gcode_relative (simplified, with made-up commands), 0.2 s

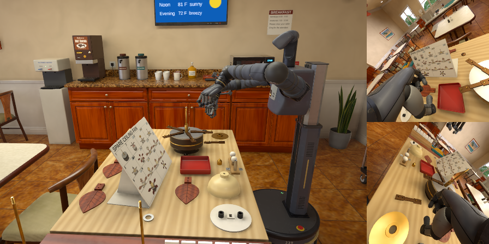R 479 -107 904, 1 4 -100, 38 92 4, 13, tips 17 27 105, 18 66 106, 6 44 73, -10 40 65, -21 40 59. L 536 268 1077, 10 6 -99, -85 -52 -11, 17, tips 17 -25 106, 17 -69 108, 7 -44 74, -10 -40 66, -21 -39 59. Base. Camera 568 1567 1437, 7 -95 -32, -100 -7 -1

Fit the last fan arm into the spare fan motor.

T1 G91 G1 X-5.1 Y35.3 Z-36.7 A-1.0 B0.4 C9.3 S16.9
T2 G91 G1 X-6.3 Y37.5 Z36.1 A0.7 B-1.1 C-11.7 S17.3
